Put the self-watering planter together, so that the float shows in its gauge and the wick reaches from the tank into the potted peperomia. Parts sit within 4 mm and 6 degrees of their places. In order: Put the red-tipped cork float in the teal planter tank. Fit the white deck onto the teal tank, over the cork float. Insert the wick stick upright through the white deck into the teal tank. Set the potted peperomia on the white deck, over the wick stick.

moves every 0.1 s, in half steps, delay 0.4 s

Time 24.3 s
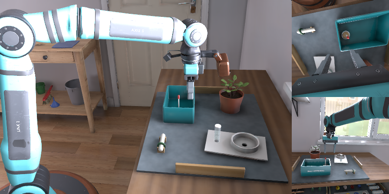C529 R535625474500600500510500600061

R592546406
R590550408500500500513
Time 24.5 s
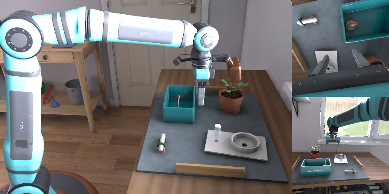C529 R543626466500600500510500600073

R585552413
R577552421
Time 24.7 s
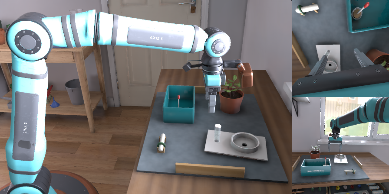C529 R551630459500600500510500600085

R560548438
R542540456
